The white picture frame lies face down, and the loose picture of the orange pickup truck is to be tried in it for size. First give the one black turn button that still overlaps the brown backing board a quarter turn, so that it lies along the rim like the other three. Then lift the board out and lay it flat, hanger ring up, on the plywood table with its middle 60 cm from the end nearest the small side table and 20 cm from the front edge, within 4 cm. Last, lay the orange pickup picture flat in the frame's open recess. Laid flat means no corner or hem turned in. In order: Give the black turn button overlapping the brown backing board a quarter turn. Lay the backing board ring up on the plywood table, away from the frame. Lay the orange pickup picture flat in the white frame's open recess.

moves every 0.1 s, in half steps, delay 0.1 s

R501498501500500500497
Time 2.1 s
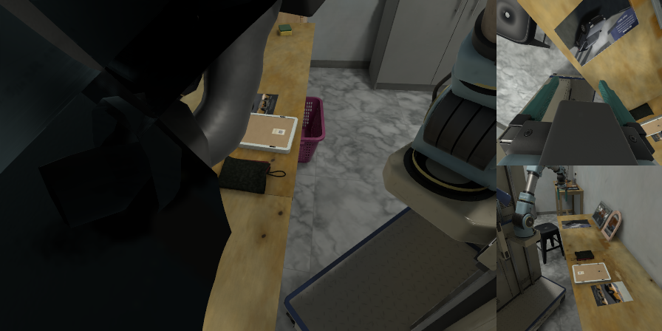C545 R480569240501600500447500585080e541479301

R499502516500498500500
R499508540500494500496
R499514567500492500500
R500518586500488500494
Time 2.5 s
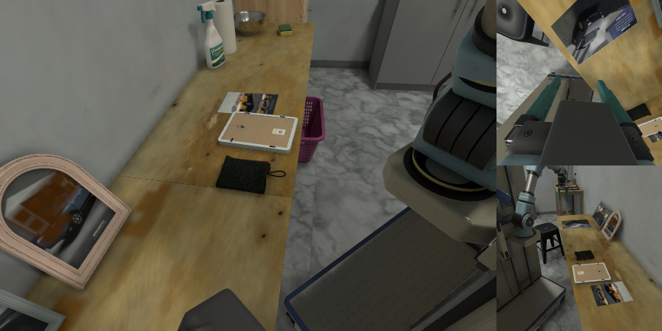C545 R480570246501600500444500583073e541478304

R498520601500486500500
R498522603500486500496
R498522603500486500500
R498522603500486500494
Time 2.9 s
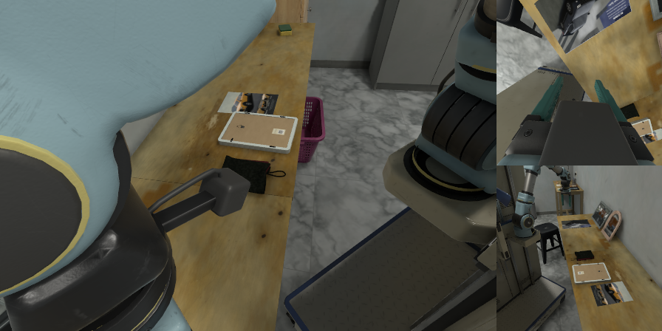C545 R479575268501600500436500577063e545473314

R498522603501488501500
R498522603501488501496
R498522603501486499500
R498522601501486499494
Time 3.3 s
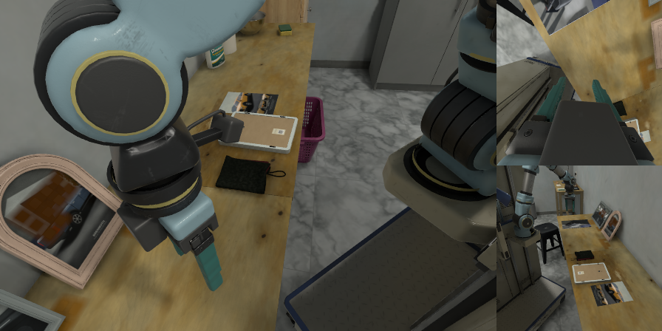C545 R479580291500600500429500570053e549470322

R498522603501486501500
R499522605501486501496
R498522603500486500500
R496524605500486500494
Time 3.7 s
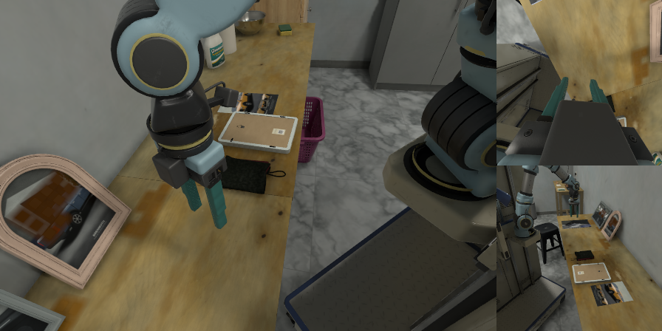C545 R479586314500600500421500562043e550469328

R496524602500486500500
R498522603501486499496
R498522603501486501500
R498522603501486501494
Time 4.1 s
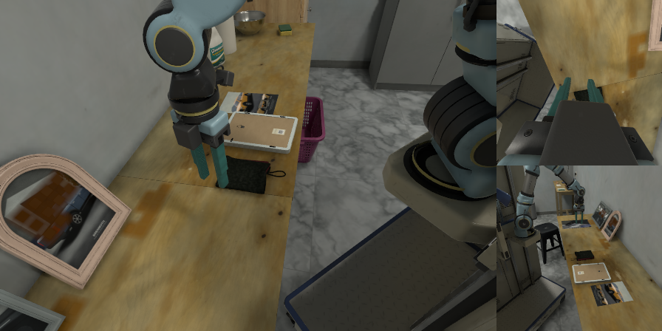C545 R478591337500600500415501553033e548470335

R499522602500486500500
R499522605501486499496
R498522603503486500500
R496522602501486501494
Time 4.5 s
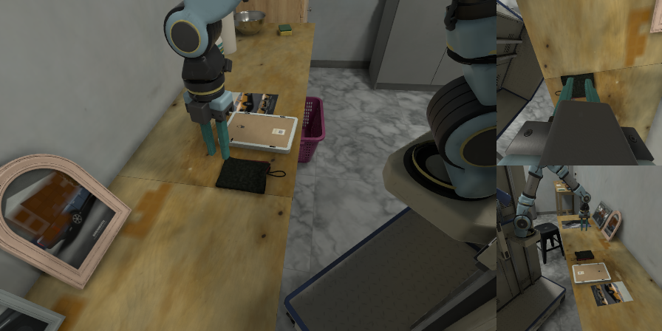C545 R478596359501600500410501543023e544472343

R498524603501486501500
R498526601501486501496
R499530599500488500500
R499536599500488500500
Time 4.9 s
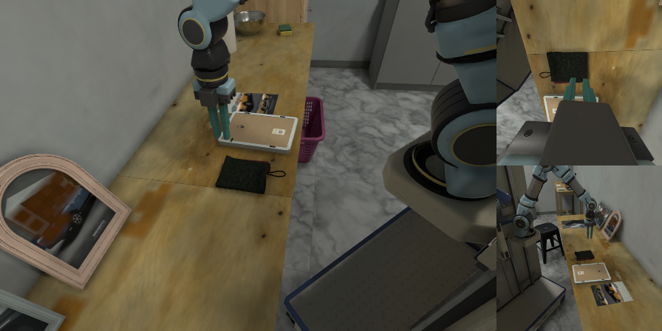C545 R478602382500600500406500533013e539476354

R497542595501490501500
R497546592
R497550589
R498554582
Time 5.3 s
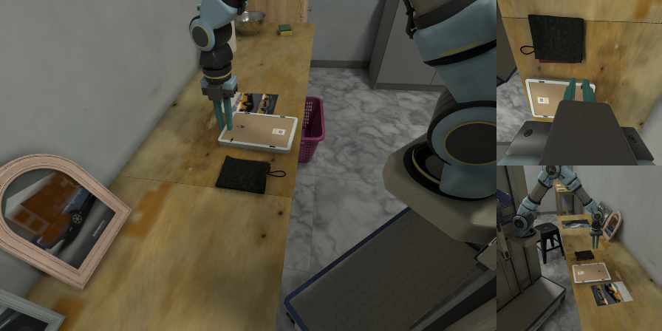C545 R478612403500600500404500528013e533484367

R499546567
R501532547
R500518524
R500506508
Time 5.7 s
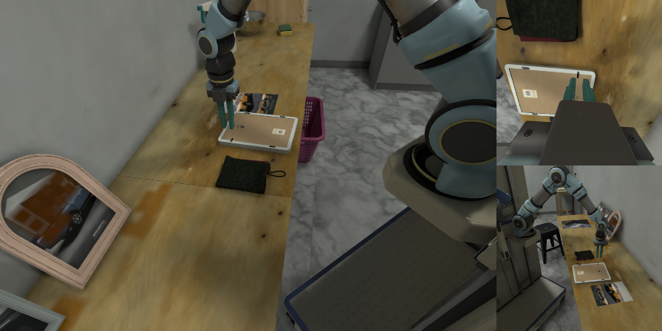C545 R477621416500600500404500528013e528492378

hold
hold
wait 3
R501496499
hold
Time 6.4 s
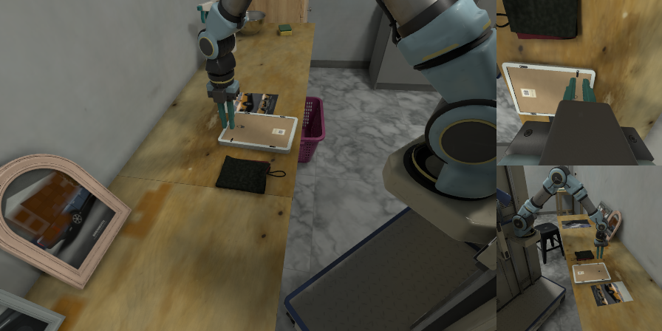C545 R477622417500600500404500528013e528493379

hold
R500502500
R501516499
R503532497
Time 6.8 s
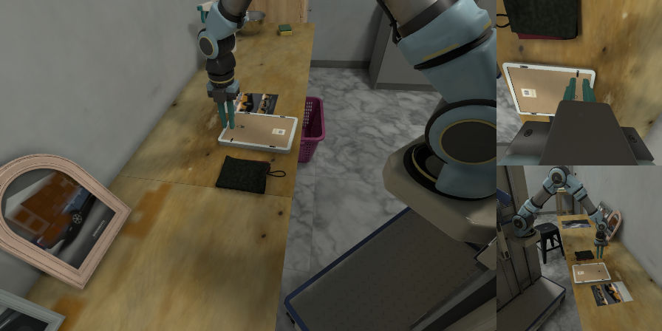C545 R477622417500600500404500528013e528493379

R504542498
R504544498
R503536500
R503526500
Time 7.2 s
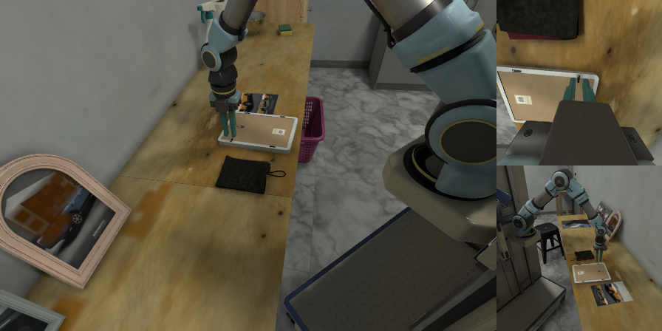C545 R478632416500600500404500528013e524498382

R503518500500502500500
R501512499
R500508500
hold
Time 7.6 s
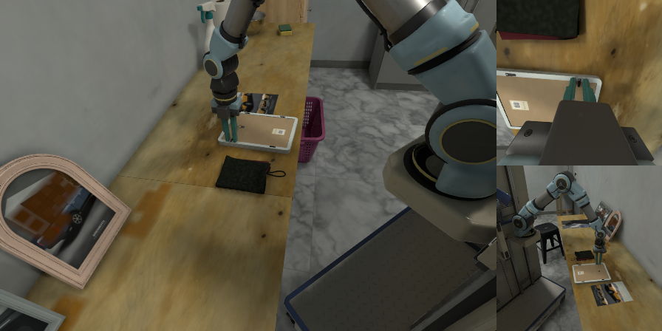C545 R478634416500600500404500529013e523500383

hold
R501508499500500500493
hold
hold
hold
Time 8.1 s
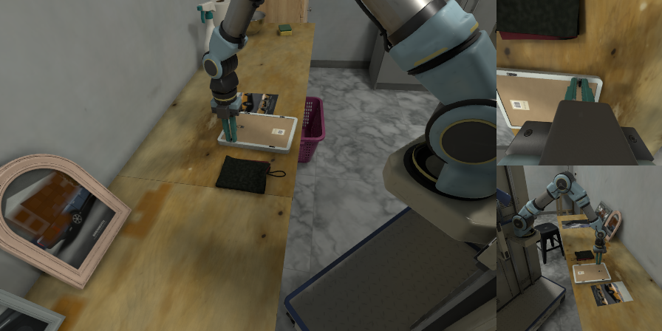C545 R478634416500600500404500529006e523500383

R501508499501508501500
R501508499500524500497e487504488
R503508497500534500500
R503508497500536500500
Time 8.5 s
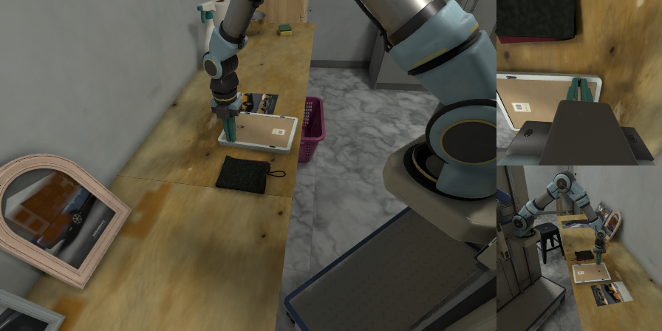C545 R478634416500600500407500537005e522500382

R503508497500538500507
R501508496500538500500
R501508496500538500500
R503508497500538500500
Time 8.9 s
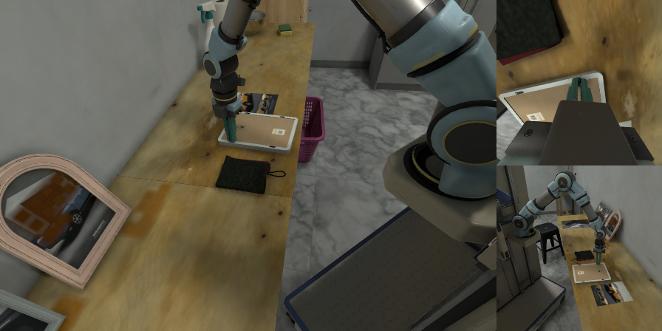C545 R478634416500600500423500563005e520500378

R503508497500538500500
R503508497500538500500
R504508498500538500500
R503508497500538500500
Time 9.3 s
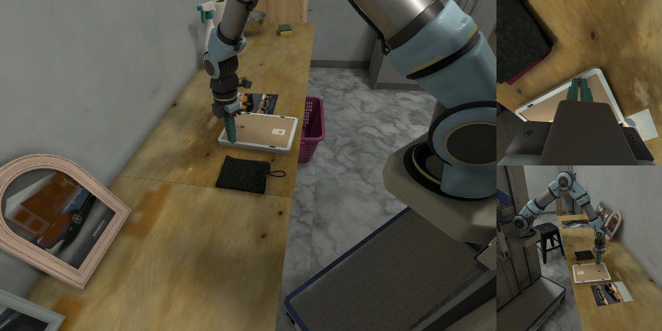C545 R479634416500600500444500583005e518500376

R503508497500538500500
R503508497500538500500
R503508497500538500500
R503508497500538500500
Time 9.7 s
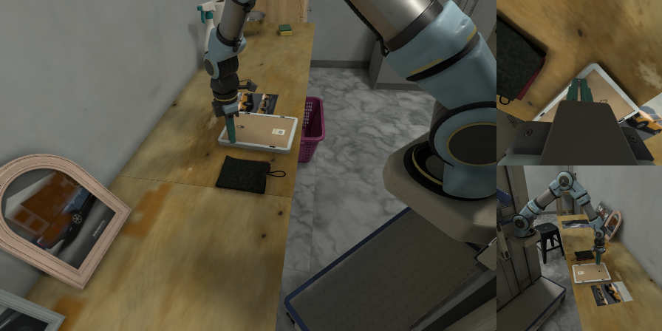C545 R479634416500600500465500594005e516500374

R503508497500536500500
R503508497500538500500
R503508497500538500500e484508485
R500508497500538500500e484508482
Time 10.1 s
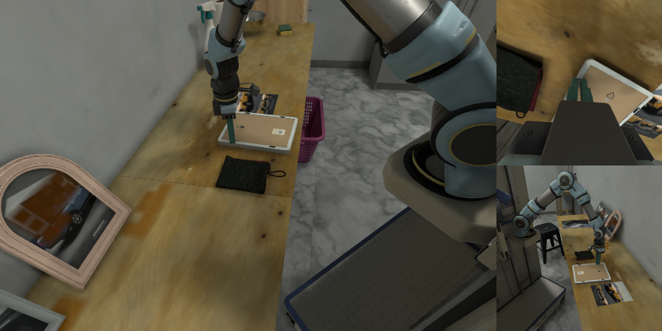C545 R479634415500600500493500600005e515500371

R500508497500538500500
R503508497500538500500
R503508497500530500500
hold
